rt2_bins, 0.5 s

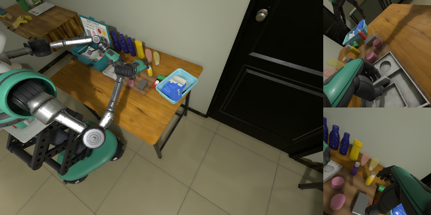R 525 -395 863, 22 17 -96, 98 -4 22, 85, tips 15 -4 124, 21 97 125, 4 97 125, -12 97 122, -27 94 107. L 574 -140 754, 0 1 -100, 6 100 1, 23, tips 15 -27 125, 21 -66 125, 4 -66 126, -12 -67 122, -28 -69 109. Base. Camera 31 -874 1528, 42 30 -86, 47 -88 -7

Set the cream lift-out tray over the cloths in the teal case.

0 128 128 128 128 128 128 29 128 128 128 128 128 128 128 128 128 128 128 128 128 128 128 128 128 127 128 128 128 204 128 125 128 128 130 129 127 131 129 128 130 128 128 130 128 128 128 128
